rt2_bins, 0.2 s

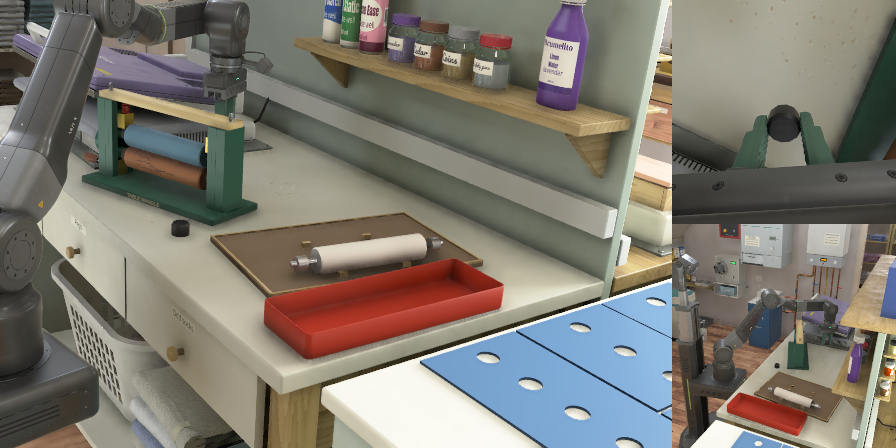R 672 214 106, 0 0 -100, -89 -46 0, 30. Camera -444 -1162 570, 69 64 -35, 70 -71 7

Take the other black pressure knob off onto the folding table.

0 149 118 94 127 127 85 255
